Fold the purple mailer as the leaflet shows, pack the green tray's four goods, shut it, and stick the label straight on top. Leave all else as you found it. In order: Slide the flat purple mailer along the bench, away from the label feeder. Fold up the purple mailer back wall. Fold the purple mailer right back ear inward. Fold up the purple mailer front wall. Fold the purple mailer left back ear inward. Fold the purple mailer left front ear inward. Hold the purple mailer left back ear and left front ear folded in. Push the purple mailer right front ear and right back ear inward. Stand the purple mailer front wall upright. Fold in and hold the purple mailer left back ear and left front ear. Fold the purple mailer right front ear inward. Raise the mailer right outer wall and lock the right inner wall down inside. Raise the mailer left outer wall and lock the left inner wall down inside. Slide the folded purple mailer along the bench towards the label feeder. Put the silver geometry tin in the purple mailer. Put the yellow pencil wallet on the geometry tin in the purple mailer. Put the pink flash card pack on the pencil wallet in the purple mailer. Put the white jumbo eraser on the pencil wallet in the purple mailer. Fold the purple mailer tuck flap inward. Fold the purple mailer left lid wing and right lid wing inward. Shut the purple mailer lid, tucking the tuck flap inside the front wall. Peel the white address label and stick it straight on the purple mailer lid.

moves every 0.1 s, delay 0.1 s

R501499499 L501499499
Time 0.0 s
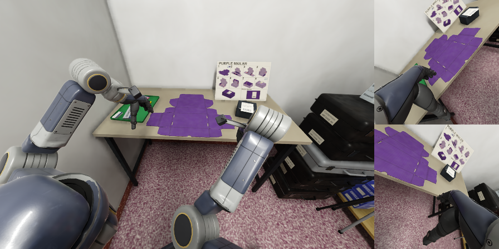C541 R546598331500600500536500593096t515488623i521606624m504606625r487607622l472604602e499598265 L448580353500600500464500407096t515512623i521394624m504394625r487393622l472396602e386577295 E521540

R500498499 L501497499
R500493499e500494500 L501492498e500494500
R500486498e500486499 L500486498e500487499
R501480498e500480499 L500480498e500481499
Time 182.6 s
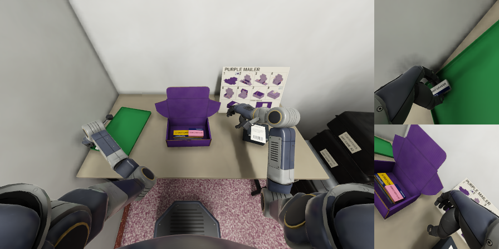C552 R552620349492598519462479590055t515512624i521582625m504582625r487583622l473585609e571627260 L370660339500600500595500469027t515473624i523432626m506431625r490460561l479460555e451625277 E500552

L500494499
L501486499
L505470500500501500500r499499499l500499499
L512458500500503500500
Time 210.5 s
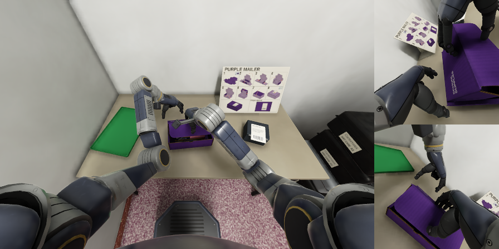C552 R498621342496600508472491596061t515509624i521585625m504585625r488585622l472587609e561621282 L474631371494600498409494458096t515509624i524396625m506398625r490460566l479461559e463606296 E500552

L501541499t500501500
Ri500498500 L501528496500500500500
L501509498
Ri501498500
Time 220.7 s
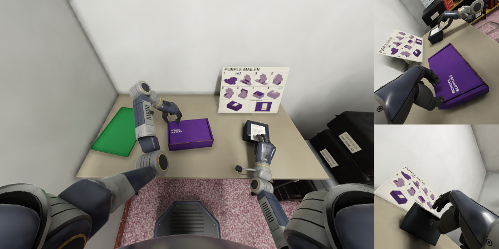C552 R589646335529544585514410542026t515526625i524567625m506567625r490540566l479539559e569622208 L474633358500600501402500481032t515476624i524430625m506430626r490460566l478461560e463613290 E500552

Rt500506500i500495500m500496500
hold
Rt500506500i500495500m500496500
Rt500505500i500495500m500496500
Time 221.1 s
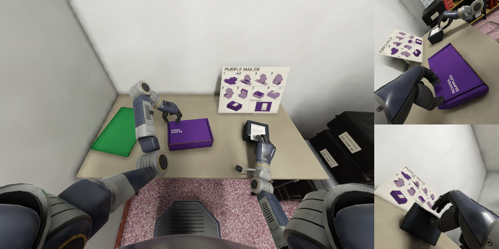C552 R589645335529544585514410542016t515532625i524563625m506563625r490540566l479539559e569622208 L474633358500600501402500481032t515476624i524430625m506430626r490460566l478461560e463613290 E500552

Rt500505500i500495500m500496500
Rt500505500i500495500m500496500
Rt500505500i500495500m500496500
Rt500505500i500495500m500496500
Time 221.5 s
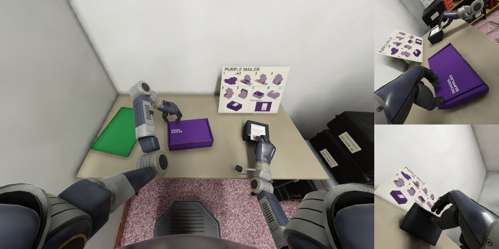C552 R589645335529544585514410542005t515538625i524556626m506558625r490540566l479539559e569622208 L474633358500600501402500481032t515476624i524430625m506430626r490460566l478461560e463613290 E500552

Rt500505500i500494500m500495500
Rt500503499i500499499m500495500
Rt500501499i499500499m500495500
Rt500505498i499495498m500499499
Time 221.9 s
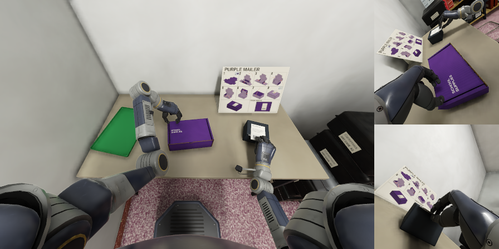C552 R589645335529544585514410541000t515539625i524555626m506554626r490540566l479539559e569622208 L474633358500600501402500481032t515476624i524430625m506430626r490460566l478461560e463613290 E500552

Rt500509498i499493499r500500497l500500498
Ri499495499m500499498l501500497
Rm500498499r500500497
Rt501507498i498494498m499497499r500500497l501501498
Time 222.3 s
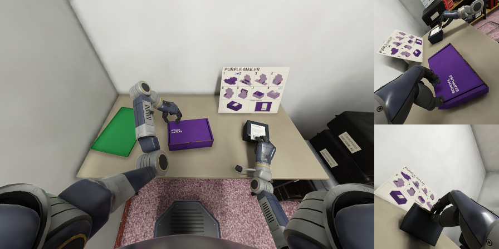C552 R589645335529544585514410541000t515541625i524554626m507555625r490540563l479539557e569622208 L474633358500600501402500481032t515476624i524430625m506430626r490460566l478461560e463613290 E500552

hold
Rr500501498l500501498
hold
R500495500t501510496i499492497m500496498r500501498l500500498
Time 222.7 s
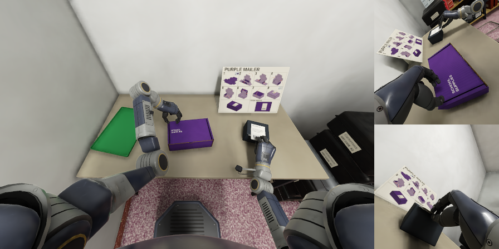C552 R589645335529544585514410541000t515541625i524554626m506555625r490541560l479540555e569622208 L474633358500600501402500481032t515476624i524430625m506430626r490460566l478461560e463613290 E500552

R500485500t501512496i498491497m500495498r499501497l500500498
R500473502t501512496
R501459504m500495497r500501498l500501498
R497454507500499500500t502511496r500501498
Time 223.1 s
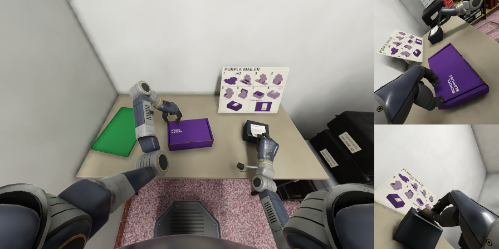C552 R590634337529544585514410542000t515542625i524552626m506554625r490542558l478541552e566622206 L474633358500600501402500481032t515476624i524430625m506430626r490460566l478461560e463613290 E500552

R487458508500498500500
R474470507500496500500
R461486505499494500500
R454496504499493500500e491503501
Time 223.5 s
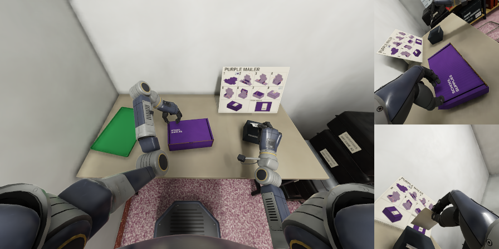C552 R579622340524545586512411544000t515542624i524552626m506554625r490542556l478541551e559624207 L474633358500600501402500481032t515476624i524430625m506430626r490460566l478461560e463613290 E500552

R451499504500493500500e493503502
R450500504499493500500e492503503
R451500504499493500500e491503504
R451500504499493500500
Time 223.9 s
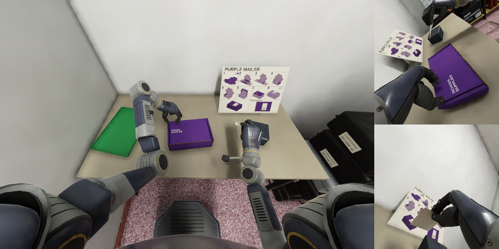C552 R558622342515546587507411546000t515542624i524552626m506554625r490542556l478541551e556625208 L474633358500600501402500481032t515476624i524430625m506430626r490460566l478461560e463613290 E500552

R451500504499493500500
R451500504499492500500
R451500504499492500500
R452500503499492501500
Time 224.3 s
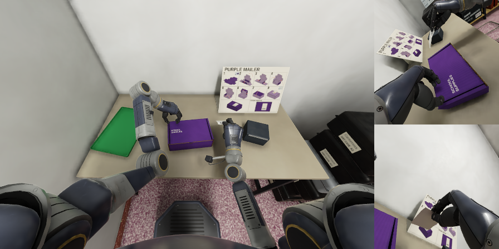C552 R536622344505548588502412548000t515542624i524552626m506554625r490542556l478541551e551627211 L474633358500600501402500481032t515476624i524430625m506430626r490460566l478461560e463613290 E500552

R452500504499493501500
R452500504499493500500e499507518
R451500504499493500500
R454505502499493500500
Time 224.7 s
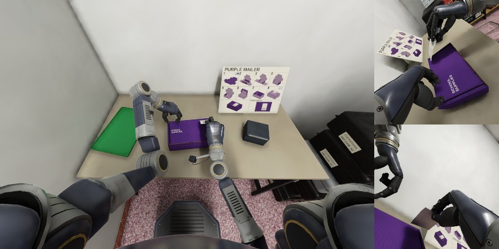C552 R514623346496549587498413549000t515542624i524552626m506554625r490542556l478541551e551630219 L474633358500600501402500481032t515476624i524430625m506430626r490460566l478461560e463613290 E500552

R463514500499494500500
R475518497499495500500
R489517494
R499514493
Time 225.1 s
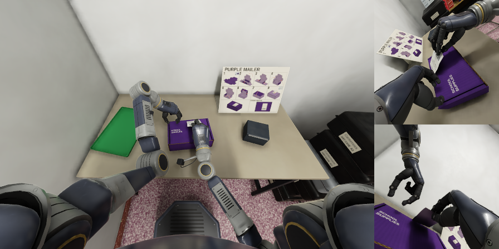C552 R503630346491550586494414550000t515542624i524552626m506554625r490542556l478541551e552631222 L474633358500600501402500481032t515476624i524430625m506430626r490460566l478461560e463613289 E500552

R501514493
R501513493
R501513492
R501513492t502510496i498492496m499495498r500501499
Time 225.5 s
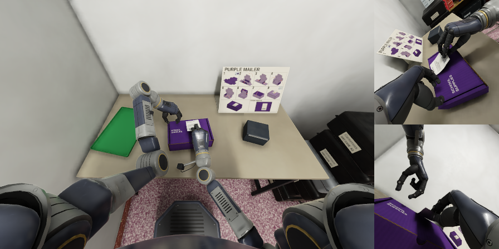C552 R503636343490550586494414550000t515542624i524552626m506554625r490542556l478541551e553630220 L474633358500600501402500481032t515476624i524430625m506430626r490460566l478461560e463613290 E500552

R501513492
R500510494
R500505497
hold
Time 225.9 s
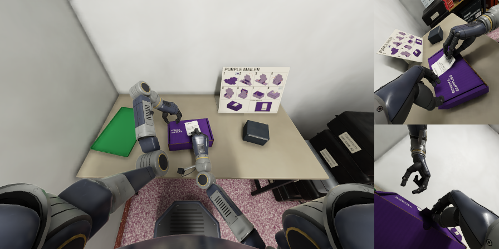C552 R503640341490550586494414550000t515542624i523551625m506554625r490543556l478541551e554630219 L474633358500600501402500481032t515476624i524430625m506430626r490460566l478461560e463613290 E500552

hold
R500499499
R499499499501502500500 L510501497
R498499499500505500500 L528504494
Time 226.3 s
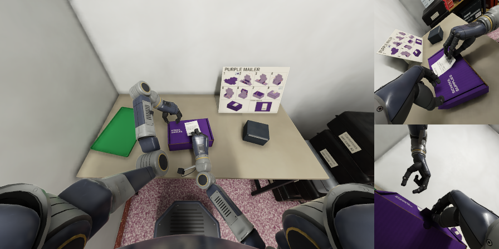C552 R503640341491550586495413550000t515542624i523551625m506554625r490543556l478541551e554630219 L476633358500600501402500481032t515476624i524430625m506430626r490460566l478461560e464613289 E500552

R498499499500505500500 L540506491500501500500e517503488
L544507490
L544507490
L543506489
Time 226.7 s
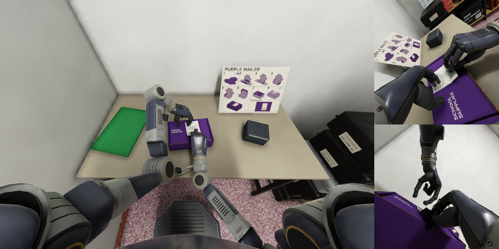C552 R503640341495550586497413550000t515542624i523551625m506554625r490543556l478541551e553631221 L494636354500600500402500482032t515476624i524430625m506430626r490460566l478461560e470614283 E500552

L533508491
L515513496
R499501500 L502515499
R499502501 L496515499
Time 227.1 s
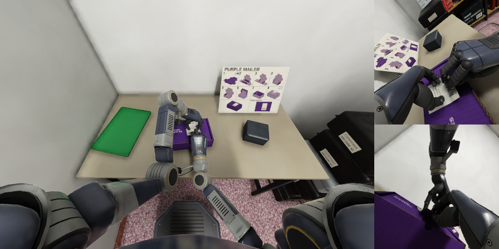C552 R503640341495550586497413550000t515542624i523552625m506554625r490543556l478541551e553631221 L502641352500600500402500482032t515476624i524430625m506430625r490460566l478461560e472616280 E500552

Rt501505499i499496499m500498499 L496513498
R499499500t501500500i500499500m500501500 L496512498499500501500
R499498500t500499500i500501500m500502500
R499497500t500498500i500503500m500503500
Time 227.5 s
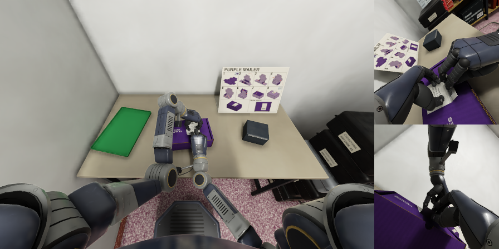C552 R503640342495550587497413550000t514540625i524552626m506555625r490543556l478541551e553631222 L502642353500600501402501482031t515476624i524430625m506429625r490460566l478461560e471616281 E500552

R499497500t500497500i500505500m500504500 Lt500502500
R499497499t501493499i500508500m500507500r500499502l500499502
R500497498t501493499m500504500r500496503l500499504 Lt500502501
R500496496t502495499i500504500r500499505l500499503
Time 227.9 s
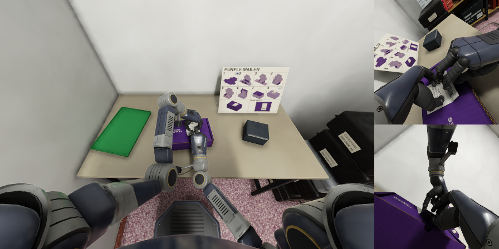C552 R503639342495550586497413550015t514531625i523560625m506561625r490541558l478540553e553631222 L502642353501600501402501482031t515476624i524430625m506430625r490460566l478461560e471616280 E500552

R500495493m501500500r500499503l501499505 Lt500499500i500501500m500501500
R500493490i500501500r500500502 Lt500494499i500504499m500503499r500500498l501500498
R500492485t501504498r500500502l501499504 Lt500492498i499505499m499504499r500500497
R500492481t501506498r500500502l500500502 Lt498493499r500500497l501500497
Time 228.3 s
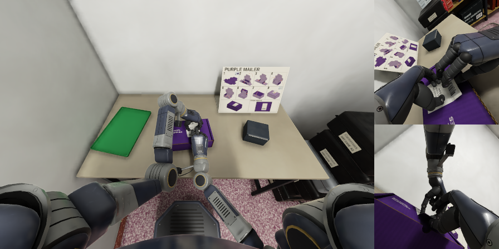C552 R504638339495550587497413550021t515525625i524561625m507561625r490541562l479539558e554630219 L502642352500600500402500482026t518473623i524432624m506433624r490460564l479461558e472616280 E500552

R500493483t500508498r500500502 Li499502500r500500497
R500495489t500509498r500500502 Lt497500501i500498501m500499501r500500497l500500497
Rt500510498r500500502 Lt496503501m500497501r500500497
Rt500511498r500500502 Lt496505501i500496501r500499498l500499498
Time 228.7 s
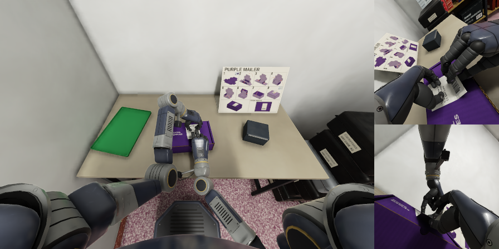C552 R504636336495550587497413550019t516528625i524562625m507561625r490540564l478539559e554629216 L502642352501600500402501482018t519468622i523436624m506434623r490460561l479461555e471617280 E500552

hold
R499499498497500500500t499510497 Lt496507502i500495502m500496502r500499501l500500501
R499500502492500500500 Lr500500502l500501502
R500501505487501499500 Lr500500503l500501502
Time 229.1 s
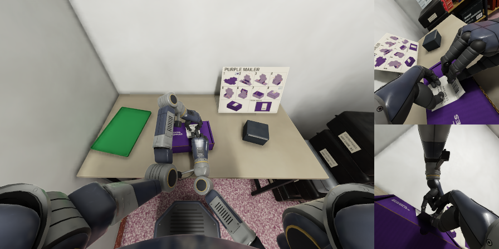C552 R503637336495554584497416554012t515535623i524562625m507561625r490540565l478539559e553629216 L502642353501600501402501482019t519468623i523436624m506434623r490459561l479460555e471617280 E500552

R500501506484501498500t500504499 Ll500500502
R500500505483500498500 Lr500500502
R500499505483499498500t499497501 Lt497507501
R499500504483499498500t500494502 Ll501500501
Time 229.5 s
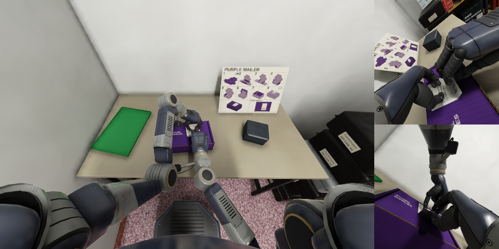C552 R504637338497573568496432573009t515538622i524562625m507561625r490540566l478539559e548630218 L502642353501600501402501482020t518470623i523435624m506433624r490459564l478460557e472616281 E500552

R499502503483500498500 Li501495501r500500501
R498503502483499498500t500496501
R499503502484499498500
R499501501488499499500
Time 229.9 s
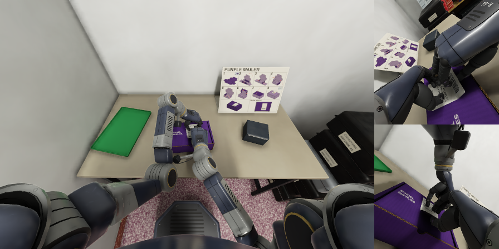C552 R503639338499587549493451587014t515532624i524562625m507561625r490540566l478539559e549633230 L502642353501600501402501482022t517471623i523435624m506433624r490459565l479460558e471617281 E500552

R499500500494500500500
hold
hold
hold
hold
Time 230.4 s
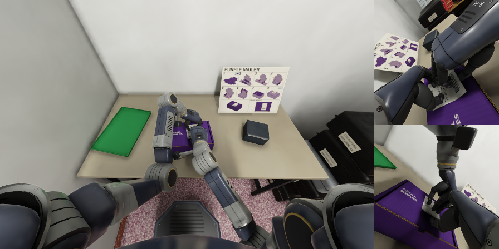C552 R503639338499590544493456590015t515532624i524562625m507561625r490540566l478539559e549633233 L502642353501600501402501482023t517472623i523435624m506433624r490459565l479460558e471616281 E500552

hold
R501501502
hold
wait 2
R506493486t500494500i500506500m500506500 L500505499499501501500i500495501l500500501
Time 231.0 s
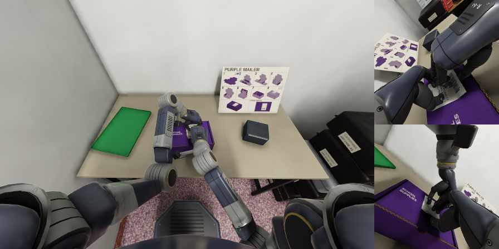C552 R503639338499590544493456590015t515532624i524562625m507561625r490540566l478539559e549633233 L502642353501600501402501482023t517472623i523435624m506433624r490459565l479460558e471616281 E500552

R514485472t500495500i500505500m500505500 L501499498499502501500t498506501i500493501m500495501r500500501
R524483471t500488500i500512500m500512500 L501493496t498507501i500492501m501494501
R532483476t500496500i500503500m500504500e492487459 L501486492t499506501i500494501m501494501
R537485481t500491500i500509500m500509500e496487466 L502483483
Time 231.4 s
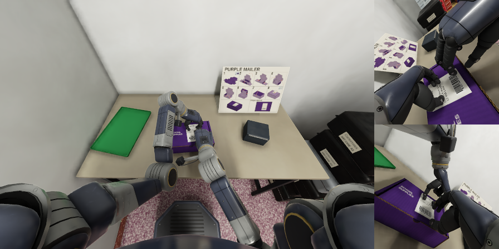C552 R511633327499590544493456590033t515523624i524571625m507570625r490540566l478539559e547629215 L503640351500600500401500484035t515478624i523428625m506428625r490459565l479460559e472616280 E500552

R537488486t500497500i500503500m500503500e505490478 L502486476
R526492492t500489500i500511500m500511500e508495490 L501492480
R514496497t500488500i500511500m500512500e505498497 L500497489
R508499500e503500500 L499500494
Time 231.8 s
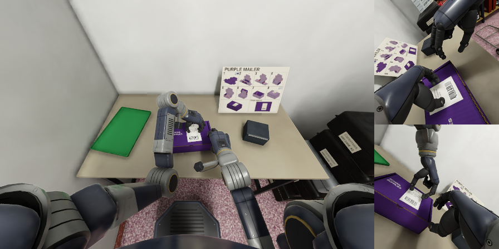C552 R524628323499590544493456589050t515515624i524579626m507579625r490540566l478539559e549626209 L503635344500600500401500484040t515481624i523426626m507426625r490459565l479460559e472618276 E500552

R506499500e503500501 L500500495
R506498499e502500501 L500500494
R507498499i500501500e504500501 L500500494
R507499499e510500502 L500500494
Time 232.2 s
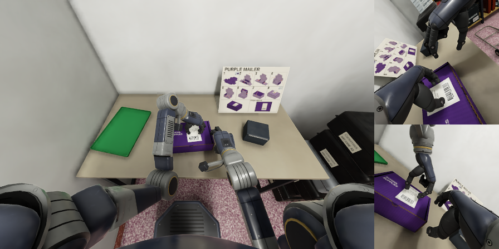C552 R528628323499590544493456590064t515507624i524586625m507586625r490540566l478539559e550626209 L503635341500600500401500484040t515481624i523426626m507426625r490459565l479460559e472619274 E500552

R507499499e515500504 L500499494
R507500498499500500500e522500505 L500499494
R507502497e532498507 L500500494
R507499499e540496512 L500500494
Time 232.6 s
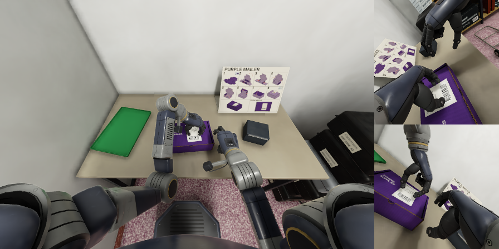C552 R531628323499590543493457590064t515507624i524586625m507587625r490540566l478539559e560626211 L504635339500600500401500484040t515481624i523426626m507426625r490459565l479460559e472620272 E500552

R508498499t500496500i500504500m500504500e546493516 L500500495
R509498499e553487519
R510497500e556481523
R509497500e556475526
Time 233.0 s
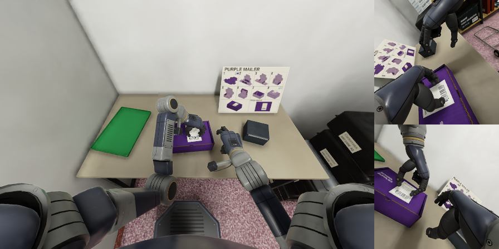C552 R535628323499590543493457590071t515504624i524590626m507590625r490540566l478539559e583620218 L504635338500600500401500484040t515481624i523426626m507426625r490459565l479460559e472621272 E500552

R508496501501500499500i500501500e553470528
R509496500e548466528
R508497500e542463527
R508498500e536462525
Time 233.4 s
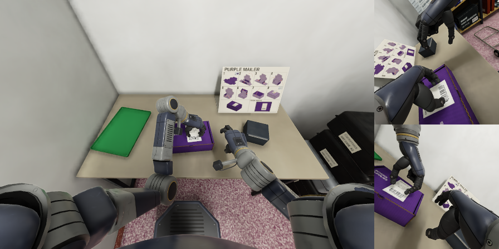C552 R539626323500590543493457590072t515503624i524591626m507590625r490540566l478539559e604605230 L504635338500600500401500484040t515481624i523426626m507426625r490459565l479460559e471621271 E500552

R508497500e529463522
R506498500e518475515
Re507490506
hold
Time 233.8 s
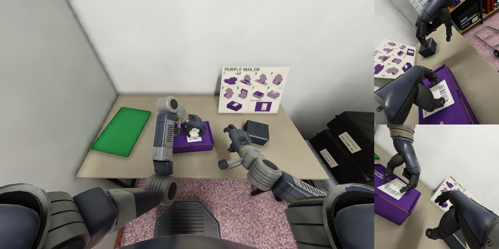C552 R542626324500590544493457590073t515503624i524591626m507590625r490540566l478539559e612595236 L504635338500600500401500484040t515481624i523426626m507426625r490459565l479460559e471621271 E500552

hold
hold
hold
R499499498
R498499497
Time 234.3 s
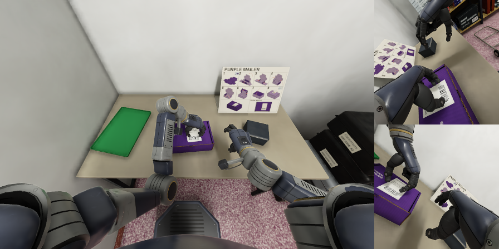C552 R542626323500590544493457590073t515503624i524591626m507590625r490540566l478539559e612595236 L504635338500600500401500484040t515481624i523426626m507426625r490459565l479460559e471621271 E500552

hold
hold
hold
L499508496
L499516494
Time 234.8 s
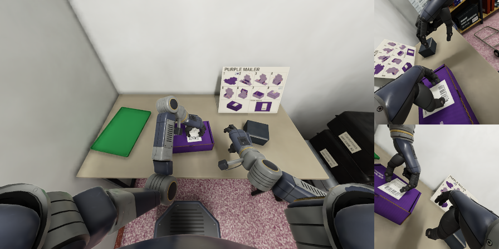C552 R542626323500590544493457590073t515503624i524591626m507590625r490540566l478539559e612595236 L504636338500600500401500484040t515481624i523426626m507426625r490459565l479460559e471622271 E500552

L497521495e496507489
L496522497e496506491
L497515498e497504495
Lt500499500i501499500
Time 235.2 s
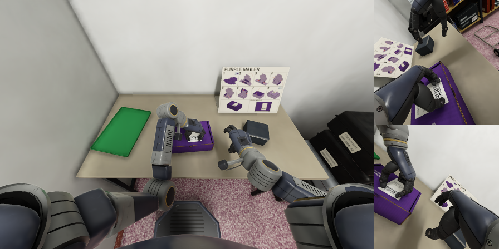C552 R542625323500590544493456590073t515503624i524591626m507590625r490540566l478539559e612595237 L503642337500600501401501484039t515481624i523427626m507426625r490459565l479460559e470624268 E500552

R499500501
L497510500m499500501
L498500502
L500491507
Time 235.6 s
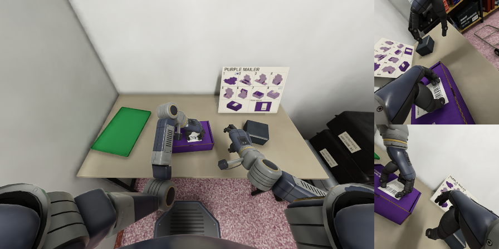C552 R542625324500590544493457590073t515503624i524591626m507590625r490540566l478539559e612595237 L503642337500600500401500484039t515481624i524426625m507426625r490459565l479460559e470623269 E500552

L499490519
L497495526
L495508518m501500500
L495517505
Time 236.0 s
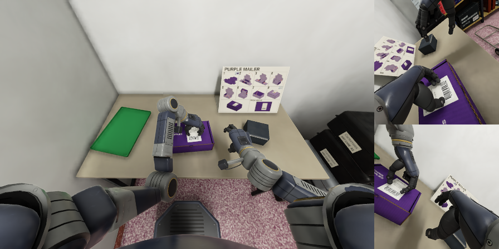C552 R542625323500590543493457590073t515503624i524591626m507590625r490540566l478539559e612595236 L503640345500600500401500484039t515480624i524426625m506426626r490459565l479460559e471619275 E500552

L497514499
Li499500500
hold
L497511499i499501500m500499501
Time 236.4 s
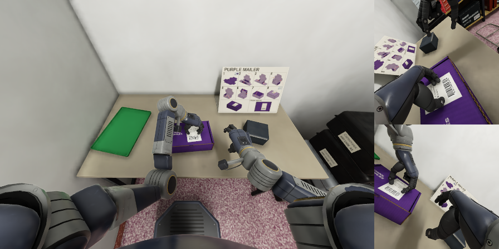C552 R542625324500590544493456590073t515503624i524591626m507590625r490540566l478539559e612595237 L503642347500600501401501484039t515480624i524426625m506427625r490459565l479460559e471619276 E500552

L498501502
L499492506
L498491518500500500500
L497496525
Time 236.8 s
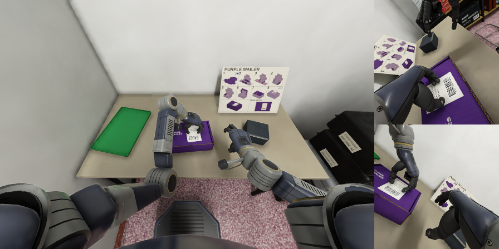C552 R542625323500590543493457590073t515503624i524591626m507590625r490540566l478539559e612595236 L503640348500600500401500484039t515480624i523427625m507426626r490459565l479460559e472616279 E500552

L496508517
L496517505e499500500
L496514498
Li501500500
